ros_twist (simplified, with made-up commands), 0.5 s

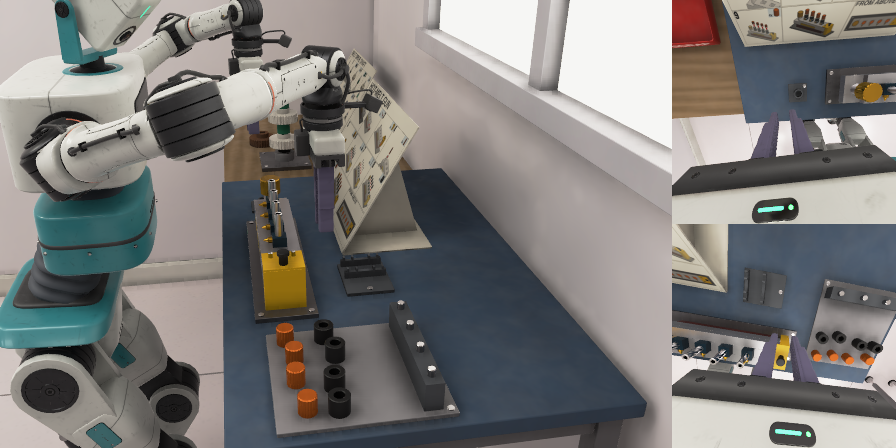R 443 -213 158, 0 0 -100, 1 -100 0, 24. L 353 284 179, 0 0 -100, 7 -100 0, 21. Base. Camera 294 -1216 627, 15 89 -43, 99 -17 -1

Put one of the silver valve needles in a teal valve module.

right_twist: {linear: {x: 0.158, y: -0.184, z: -0.094}, angular: {x: 0.00, y: 0.00, z: -0.05}}
right_gripper: {position: 0.024}
left_twist: {linear: {x: 0.000, y: 0.000, z: 0.000}, angular: {x: 0.00, y: 0.00, z: 0.00}}
left_gripper: {position: 0.021}
cmd_vel: {linear: {x: 0.000, y: 0.000}, angular: {z: 0.000}}
